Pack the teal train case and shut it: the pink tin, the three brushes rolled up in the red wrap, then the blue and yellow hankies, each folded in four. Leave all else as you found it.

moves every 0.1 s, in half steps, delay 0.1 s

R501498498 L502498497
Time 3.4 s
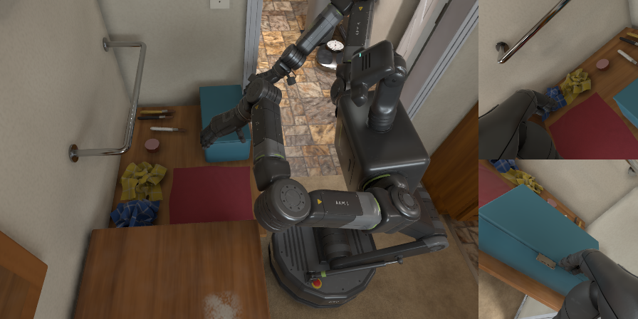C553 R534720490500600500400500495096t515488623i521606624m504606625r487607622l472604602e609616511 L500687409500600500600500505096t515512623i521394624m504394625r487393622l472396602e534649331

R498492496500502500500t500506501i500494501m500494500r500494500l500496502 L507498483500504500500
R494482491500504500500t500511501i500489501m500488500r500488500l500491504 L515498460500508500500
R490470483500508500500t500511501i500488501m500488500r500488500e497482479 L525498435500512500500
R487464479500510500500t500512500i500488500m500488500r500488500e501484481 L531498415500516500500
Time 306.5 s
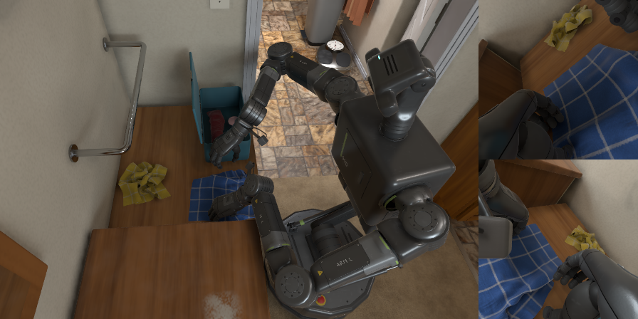C553 R502733421501600500412501453042t515518625i521575625m504576625r488576621l473578609e550681506 L501753379501600497600500505034t515478625i521429625m504430625r487430622l472428609e549704305

Lt500495500i500504500m500505500r500506500l500505500
Lt500494500i500505500m500505500r500506500l500505500
L504506498t500494500m500505500r500506500l500505500
Lt500494500i500505500m500505500r500506500l501506500
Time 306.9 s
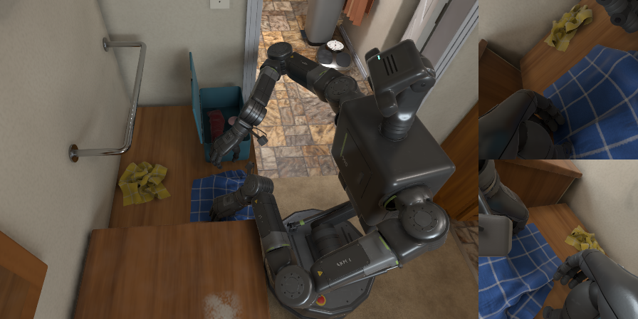C553 R502733421501600500412501453042t515518625i521575625m504576625r488576621l473578609e550681506 L501753378501600497600500505024t515474625i521434625m504436625r487438622l472434609e549704305

Lt500493499i500505500m500505500r500506500l501506500
L501506498t501493499i500505500m500505500r500506500l500506500
Lt501493499i500505500m500505500r500506500l500505500
L504504498i500505500m500505500r500506500l500505500
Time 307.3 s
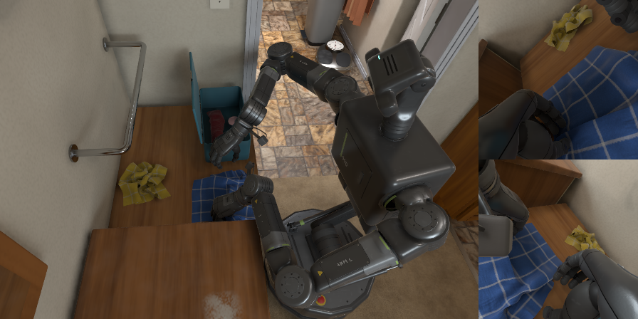C553 R502733421501600500412501453042t515518625i521575625m504576625r488576621l473578609e550681506 L501753378500600497600500505012t515468624i521439625m504442625r487445622l472442609e549704305

Lt500496500i500505500m500505500r500506500l500506500
L504506498t500496500i500505500m500505500r500505499l500506500
Lt500496500i500505500m500506500l500506500
L506506499498502499500t500495500i500505500m500506500
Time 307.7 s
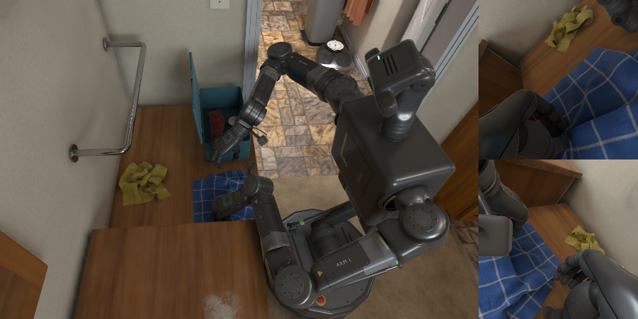C553 R502733421501600500412501453042t515518625i521575625m504576625r488576621l473578609e550681506 L501753378500600497600500505002t515463624i521445626m504448626r487452622l472448610e549704305

L506506499t500495500r500501500
Lt500494500i500500499
Lt500495499i499503499m500502499
Lt501486495i499509497m500505497
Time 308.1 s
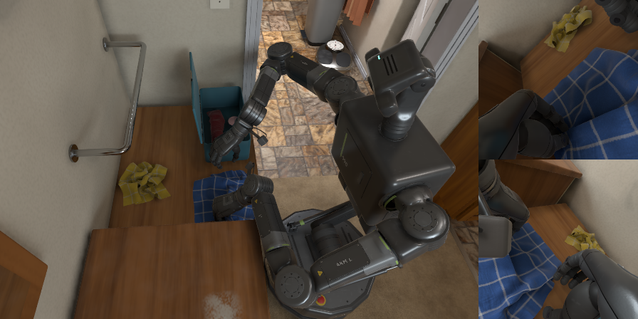C553 R502733421501600500412501453042t515518625i521575625m504576625r488576621l473578609e550681506 L501753378500600497600500505000t515462626i522445626m504451626r487453622l472451609e549704305

Lt502478491i499514495m501508496
Lt503471487i498517493m501509495
hold
hold
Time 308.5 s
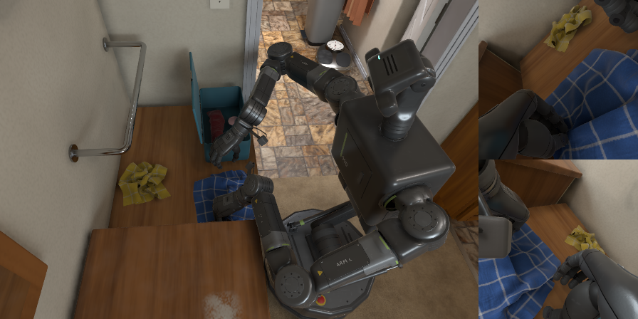C553 R502733421501600500412501453042t515518625i521575625m504576625r488576621l473578609e550681506 L501753379500600497600500505000t514462625i519447626m503452626r487453621l472451609e549704305

hold
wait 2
R500504500499502502500 L504506498500508500500
R500510500499506502500 L504504498501516498500
R500518500500508500500 L502502497501524498500
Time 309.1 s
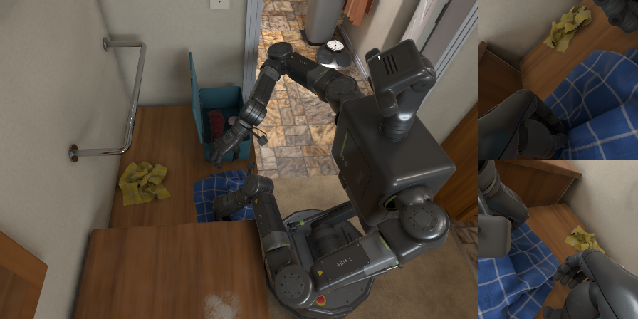C553 R502733421500600500411500454042t515518625i521575625m504576625r488576621l473578609e551681506 L501752379500600497600500503000t513461625i516447625m502452626r487453621l472451609e549704304

R500520500502508501500 L502500497503528499500
R501522503501508503500 L502500497502528501500
R501522503501510503500 L504498498502526501500
R501524503502512501500 L504498498503524499500
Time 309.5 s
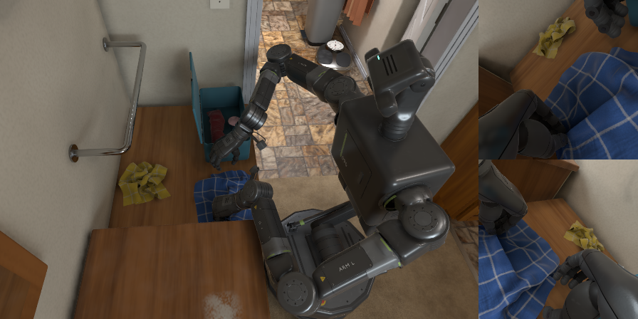C553 R501737421500600500409500459042t515518625i521575625m504576625r488576621l473578609e551683506 L501752378500600498599500485000t514461625i516447625m502452626r487453621l472451609e550702299

R502524501504514501500 L502500497503522499500
R502524501508514503500 L501498498503518499500
R502524501508514503500e484516484 L503498499503516499500e499486487
R503524499508512503500 L501498498503514499500
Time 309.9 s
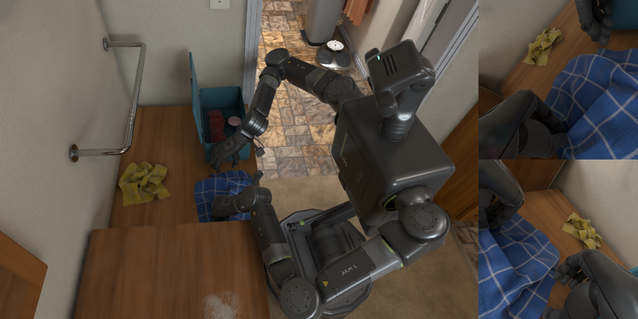C553 R501743422499600503405500468042t515518625i521575625m504576625r488576621l473578609e549686504 L501752378500600499595500470000t514461625i516447625m502452626r487453621l472451609e551701296

R501522498505510503500 L501498498500510500500
R504522498503506502500 L501498498500504500500
R503522499 L503498499
R503520499
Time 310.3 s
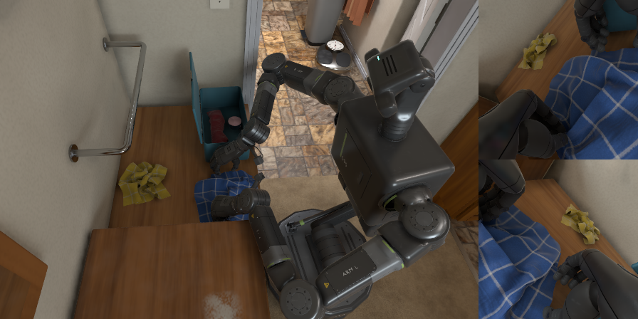C553 R501748422497600507403499474042t515518625i521575625m504576625r488576621l473578609e547690502 L501752378500600500593500463000t514461625i516447625m502452626r487453621l472451609e551699294

R501516498
R501508498
hold
hold
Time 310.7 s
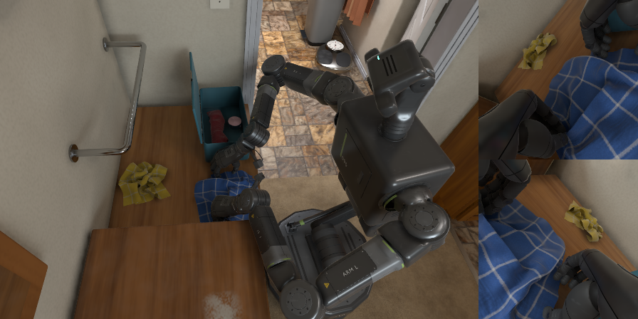C553 R501752422497600507403499474042t515518625i521575625m504576625r488576621l473578609e547691501 L501752378500600500593500463000t514461625i517447625m502452626r487453621l472451609e551699294

hold
hold
L501500498
hold
L503500499
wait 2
R503500499
R503502499
R503504499
R501506498
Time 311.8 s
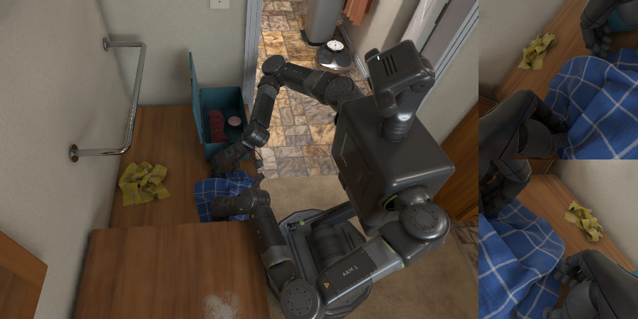C553 R501752422497600507403499474042t515518625i521575625m504576625r488576621l473578609e548691501 L501752378500600500593500463000t514461625i517447626m502452626r487453621l472451609e551699294

R501506498
R502506501
R502506501 L501500498
hold
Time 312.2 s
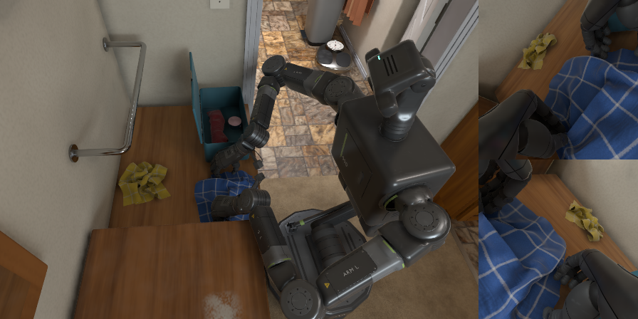C553 R501753422497600507403499474042t515518624i521575625m504576625r488576621l473578609e548692501 L501752378500600500593500463000t514461625i517447626m502452626r487453621l472451609e551699294

hold
Ri501501500
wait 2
Rt500506500i500495500m500495500r500495500l500495500
R503504499501500498500t500505500
Rm500495500r500495500l500495500
Rt500505500i500495500m500495500r500495500l500495500
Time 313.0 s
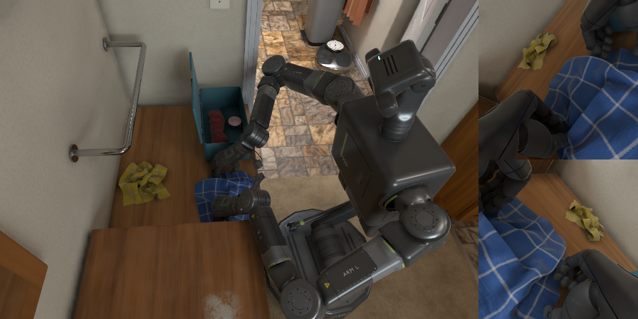C553 R501753422498600507403500474036t515521625i521573625m504571625r488571621l473573609e547692501 L501752378500600500593500463000t514461625i517447626m502452626r487453621l472451609e551699294

Rt500505500i500495500m500495500r500495500l500495500
Ri500495500m500495500r500495500l500495500
Rt500505500i500494500m500495500r500495500l500495500
Rt500505500i500494500m500495500r500495500l500495500
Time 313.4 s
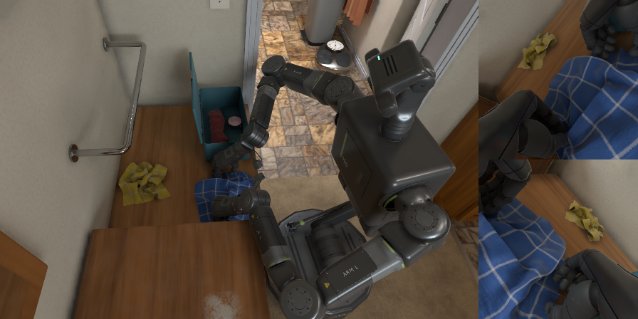C553 R501753422498600507403499474027t515525625i521570626m504566625r488566621l472567609e547692501 L501752378500600500593500463000t514461625i517447626m502452626r487453621l472451609e551699294

Rt500505500i500493500m500495500r500495500l500495500
Rt500505500i500492499m500495500r500495500l500495500
Rt500505500i500491499m500495500r500495500l500495500
Rt500505500i500492499m500495500r500495500l500495500
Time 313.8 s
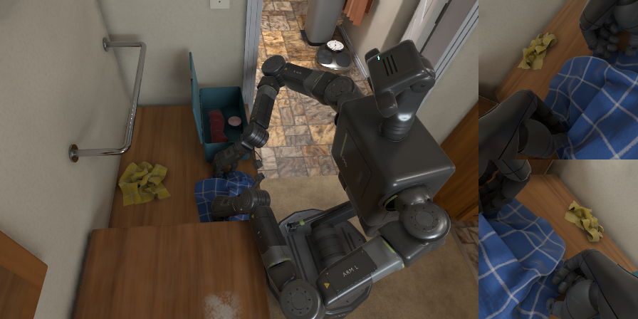C553 R501753422497600507403499474016t515531625i521565626m504559625r488559621l472561609e547692501 L501752378500600500593500463000t514461625i517447626m502452626r487453621l472451609e551699294

Rt500506500i500494500m500495500r500495500l500495500
R502504501t501506500i500494500m500495500r500495500l500495500
Rt501507500i500494500m500495500r500495500l500495500
Rt500507500i500493500m500495500r500495500l500495500
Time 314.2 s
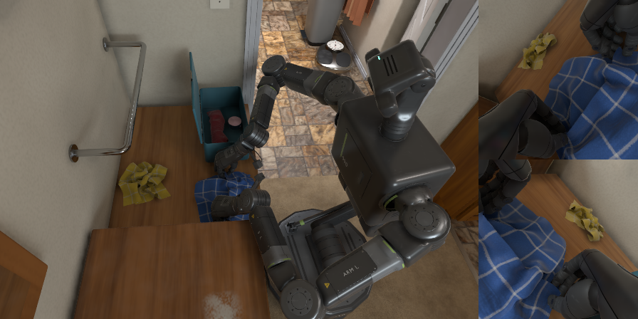C553 R501753422498600507403500474004t515537625i521558626m504554626r488553622l472555609e547692501 L501752378500600500593500463000t514461625i517447626m502452626r487453621l472451609e551699294

Rt500507499i500493499m500494499r500495500l501495500
Rt500508499i500491498r500496500
Rt501509497m500497498
Rt502519493i499488496m501494497l500499500
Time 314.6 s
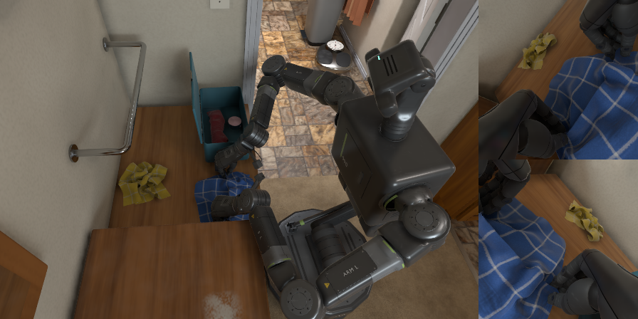C553 R501752422498600507403500474000t515539626i522554627m504551627r488548622l473550609e547692501 L501752378500600500593500463000t514461625i517447626m502452626r487453621l472451609e551699294

Rt503529487i498483493m501491495
Rt503531486i497482492m501490495
hold
Ri494485493
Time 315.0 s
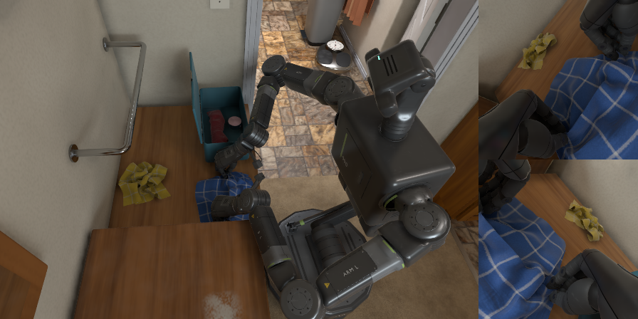C553 R501753422498600507403500474000t513545624i527549625m504549625r488547622l472549609e547692501 L501752378500600500593500463000t514461625i517447626m502452626r487453621l472451609e551699294

Rt504523489i493489495
hold
Ri495486494
hold
R502498501 L501494498
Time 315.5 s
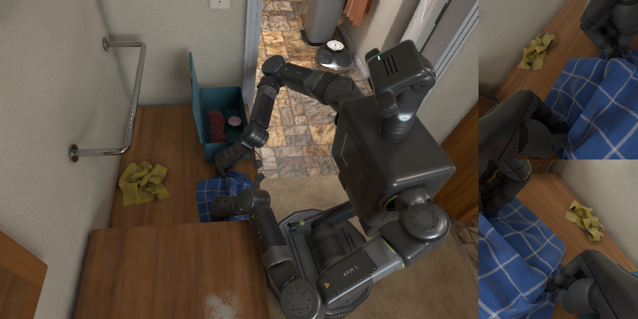C553 R501753422498600507403500474000t511547623i524550625m504551626r488547622l472549609e547692501 L501752378500600500593500463000t514461625i517447626m502452626r487453621l472451609e551699294

R502488501499502497500 L502484497500498500500
R500474500498502499500 L501472496500494500500
R498464499497502501500 L499464494502492501500
R498462499497502501500 L499462494502492501500
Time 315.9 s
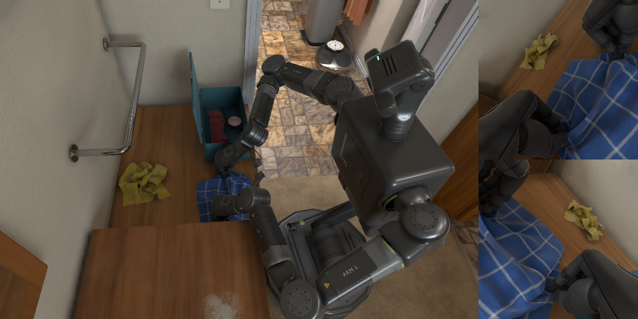C553 R501751423499600506403501475000t509547623i521551626m504552627r488547622l472549609e547691501 L501750378501600500594499465000t514461625i517447625m502452626r487453621l472451609e551698294

R497462498497502498500 L498464492500490500500
R494462498497502498500 L498464492500488500500
R494462498497504498500 L500464490500484500500
R496460499 L500460490499484502500
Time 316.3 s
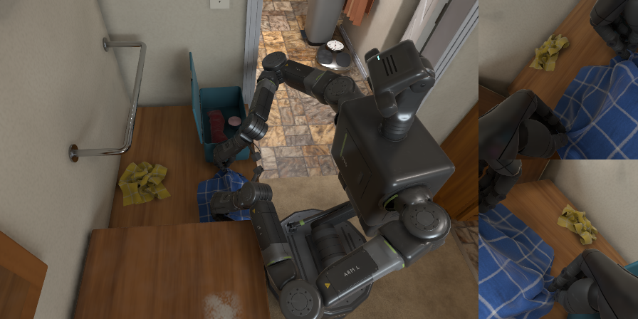C553 R500743422500600504403501477000t509547623i521551626m504552627r488547622l472549609e547688502 L500742377500600501596500471000t514461625i517447626m502452626r487453621l472451609e550696294

R496460499497504501500 L500460490500484500500
R494462501 L501462491500488500500
R497464501499504502500 L498462492500490500500e491478503
R497462501498504503500 L499462494499492502500e491476503
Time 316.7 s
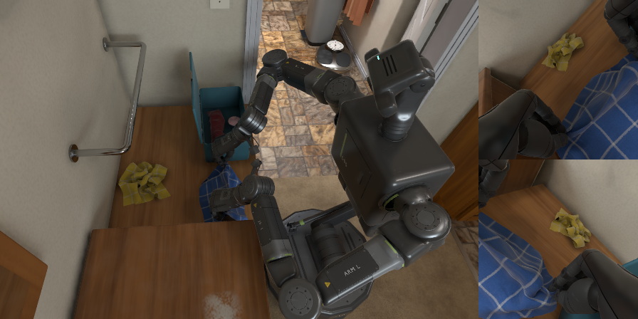C553 R498735423500600502402501479000t509547623i521551626m504552627r488547622l472549609e547685503 L500735375500600501598500482000t514461625i517447626m502452626r487453621l472451609e548693294

R499462502498504503500 L499464494499492502500
R498462503498502503500 L501464496501492503500
R498464503498502503500 L501462496501494506500
R498462503498504503500 L501462496501494506500
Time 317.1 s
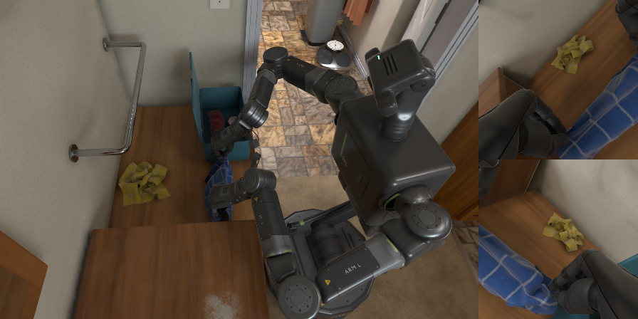C553 R497728423498600500402498482000t509547623i521551626m504552627r488547622l472549609e547683503 L499727374499600500599501488000t514461625i517447626m502452626r487453621l472451609e547689294

R498460503499504504500 L500460493499494504500
R498456503499504504500 L498458492499492504500
R498454503498506506500 L498454492500492507500
R496454502499506509500 L497454491502492508500
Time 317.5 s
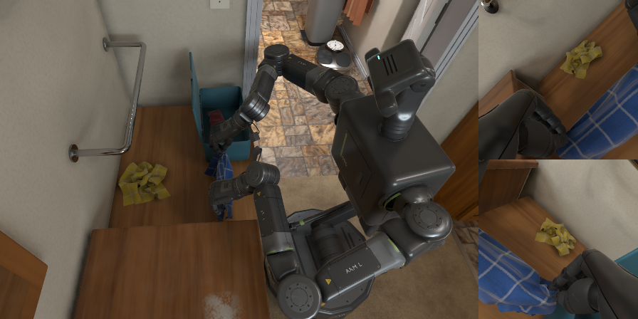C553 R496720424495600500401495484000t509547623i521551626m504552627r488547622l472549609e547680504 L499719373495600500600505493000t514461625i517447626m502452626r487453621l472451609e546686295

R496458502500504507500 L497456491500494507500e495476497
R499468502499502504500 L498470492499496504500e497480498
Le498490499
hold
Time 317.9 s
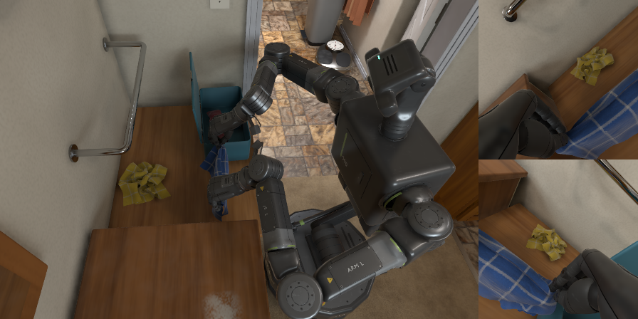C553 R495712425491600499401491488000t509547623i521551626m504552627r488547622l472549609e546678504 L498711371490600500599510497000t514461625i517447626m502452626r487453621l472451609e545682294

hold
R501498498
hold
hold
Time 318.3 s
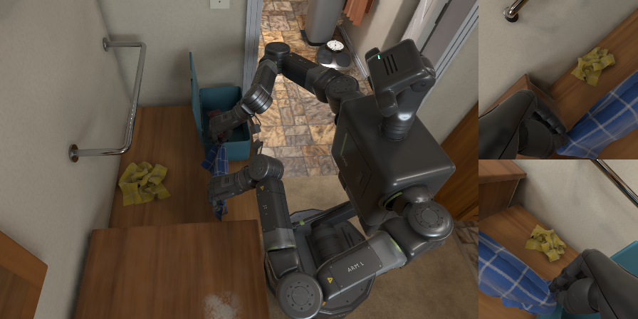C553 R495712425491600499401490488000t509547623i521551626m504552627r488547622l472549609e546678504 L498711371490600500599510497000t514461625i517447626m502452626r487453621l472451609e545681294

hold
hold
hold
hold
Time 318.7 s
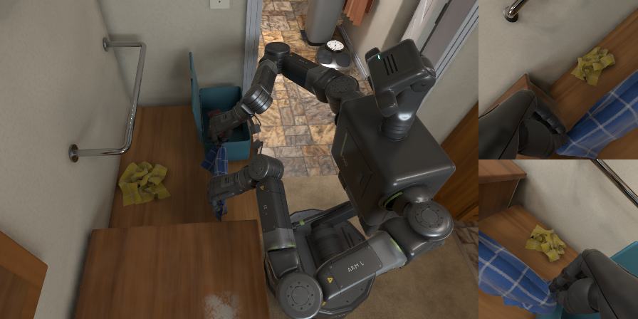C553 R495712425490600499401490488000t509547623i521551626m504552627r488547622l472549609e546678504 L498711371490600500599510497000t514461625i517447626m502452626r487453621l472451609e545681294

hold
hold
hold
hold
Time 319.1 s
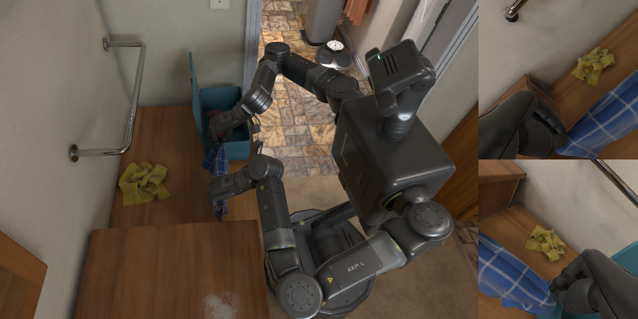C553 R495712425491600499401490488000t509547623i521551626m504552627r488547622l472549609e546678504 L498711371490600500599510497000t514461625i517447626m502452626r487453621l472451609e545681294

hold
hold
hold
hold
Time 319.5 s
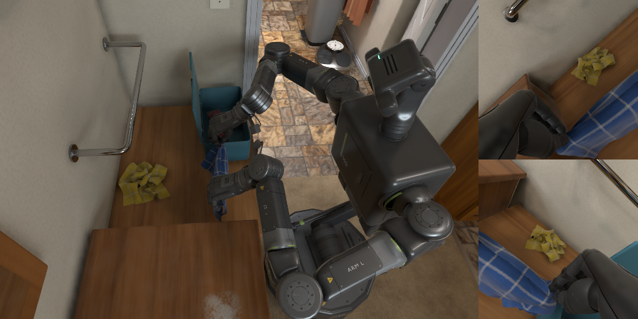C553 R495712425491600499401490488000t509547623i521551626m504552627r488547622l472549609e546678504 L498711371490600500599510497000t514461625i517447626m502452626r487453621l472451609e545681294

R499502497500502510500 L498502499501498503500
R493506496499504519500 L492508502501496506500
R491512496496504527500 L488514504502496508500
R488514497497504529500e512508508 L485514504502496508500
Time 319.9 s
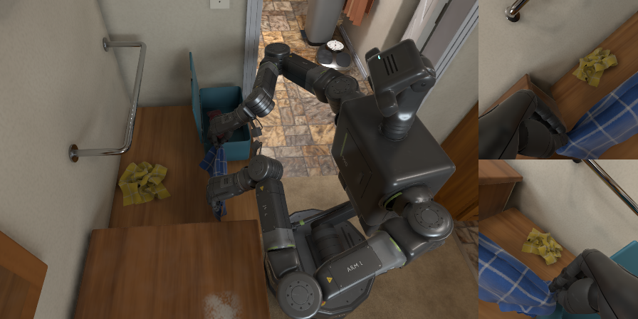C553 R493713424482598498402482489000t509547623i521551626m504552627r488547622l472549609e547679504 L496713372488599500599512499000t514461625i517447626m502452626r487453621l472451609e545682295

R491516496497504529500 L488516504500496507500
R493516496498504528500 L492518502500496507500
R501522496499504523500 L499522502500496507500
R506522495501504520500 L503522502500496507500
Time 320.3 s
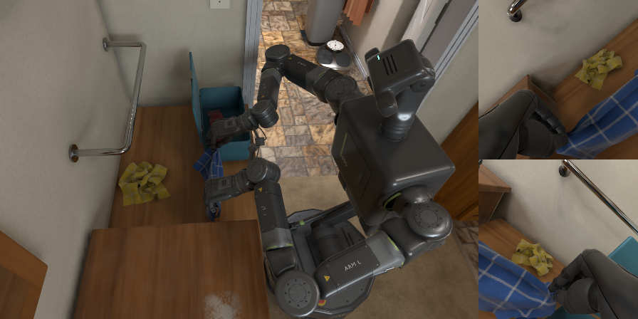C553 R491717424463593498408463492000t509547623i521551626m504552627r488547622l472549609e549682505 L493717372483599500598517502000t514461625i517447626m502452626r487453621l472451609e545685296

R509524494500504517500 L506524502498496506500
R509528494500504517500 L507526500497496505500
R509528497500504514500 L509526501497496505500e501510506
R511526498500504510500 L511526502e502510504
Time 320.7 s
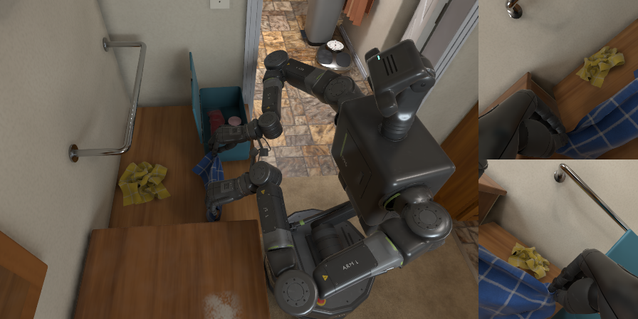C553 R492722423451587499413451495000t509547623i521551626m504552627r488547622l472549609e549688504 L494722373479598498598521505000t514461625i517447626m502452626r487453621l472451609e545689297

R514524497502502508500 L513524502499498504500e503514502
R518524498500500507500 L517524500e506516499
R524524500499500504500 L524522500501500503500
R530522501499500504500 L530522499501500503500
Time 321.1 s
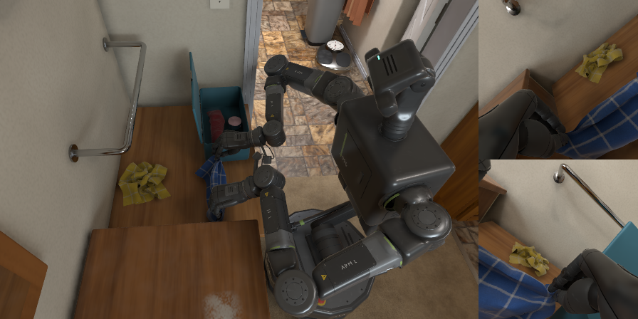C553 R494728423447585499416447496000t509547623i521551626m504552627r488547622l472549609e551692503 L497728373477597497597524506000t514461625i517447626m502452626r487453621l472451609e546691298

R534522499 L534522499501500503500
R536522500501500503500 L536522500501500503500
R536522500501500503500 L535522502
R533522501501500503500 L533522501499500502500
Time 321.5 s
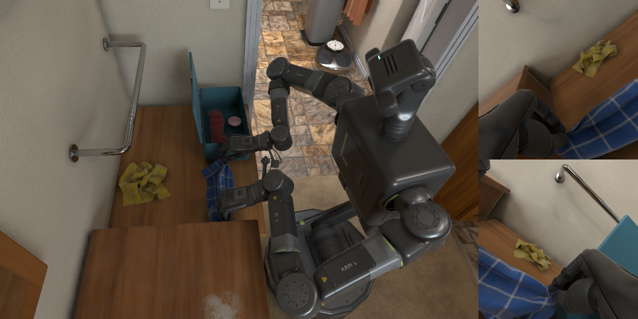C553 R501733423445583499417445496000t509547623i521551626m504552627r488547622l472549609e553695503 L503733374475597498597526506000t514461625i517447626m502452626r487453621l472451609e548695297

R530520499501500503500 L529520500
R529522500501500503500 L529522500e504512501
R526522501 L526522501e504512501
R526522501499500502500 L526522501501500503500e506514502
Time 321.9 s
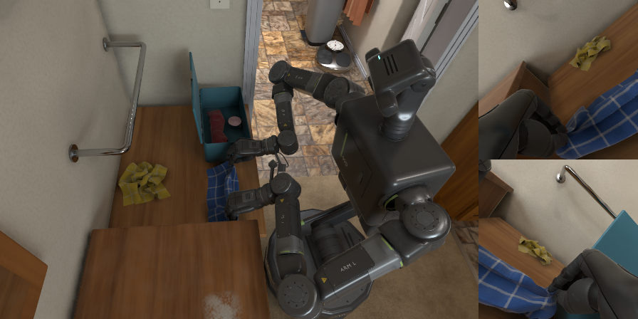C553 R507738424443582500418443496000t509547623i521551626m504552627r488547622l472549609e556698503 L509738374474597497596526505000t514461625i517447626m502452626r487453621l472451609e550699297

R524520500 L526520501
R525520502501500503500 L524520500
R525518502 L524520500
R525518502501500503500 L524518500499500502500
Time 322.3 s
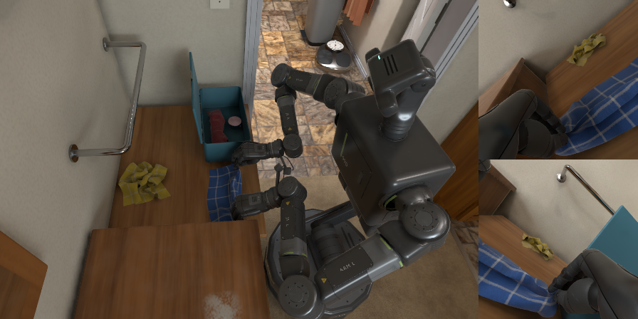C553 R512742424442581499419442496000t509547623i521551626m504552627r488547622l472549609e558701503 L514742374473596497596527505000t514461625i517447626m502452626r487453621l472451609e551702297

R526516501499500504500 L529516500
R528516502e506508499 L529514500501500503500
R529514503501500503500 L530514499502500504500
R527512504499500504500 L528516497499500504500
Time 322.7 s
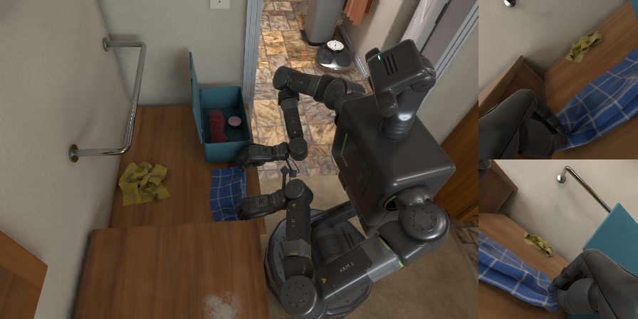C553 R517746425440580499420440496000t509547623i521551626m504552627r488547622l472549609e560703503 L519746374471596497596529505000t514461625i517447626m502452626r487453621l472451609e553705298

R525512502 L526512498e504508505
R521510502501500503500 L520508499501500503500
R512504501 L511502498
hold
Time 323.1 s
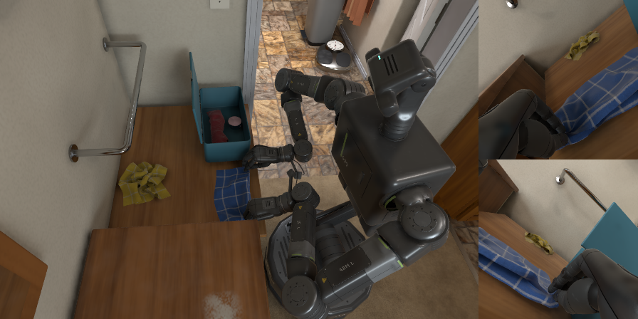C553 R521748426438579499421438496000t509547623i521551626m504552627r488547622l472549609e562705503 L524748374469595497595531505000t514461625i517447626m502452626r487453621l472451609e554707298

hold
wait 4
L498498499
hold
hold
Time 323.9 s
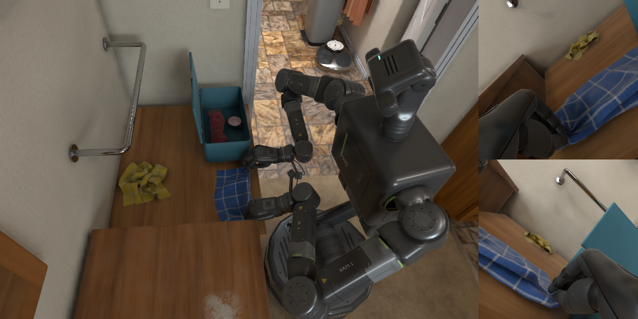C553 R522748426438579499421438496000t509547623i521551626m504552627r488547622l472549609e562705503 L524748374469595497595531505000t514461625i517447626m502452626r487453621l472451609e554708298

hold
hold
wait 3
R506490499499498504500 L507492497501500503500
R510482500497498508500 L512484496
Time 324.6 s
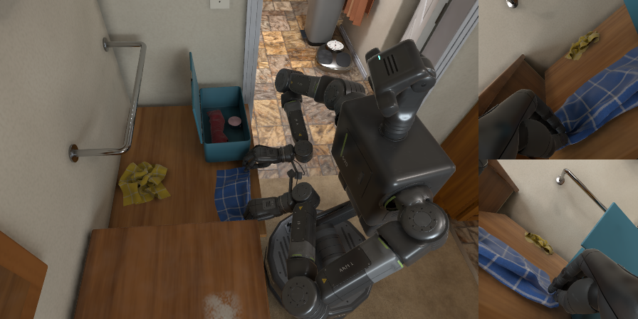C553 R522748426438579499421438496000t509547623i521551626m504552627r488547622l472549609e562705503 L524748374469595497595531505000t514461625i517447626m502452626r487453621l472451609e554708298

R513478502497498512500 L515480496499500504500
R516480501497498512500 L515480496501502506500
R521486502498498513500 L522484496501502506500
R526492501499500512500 L526490494501500506500
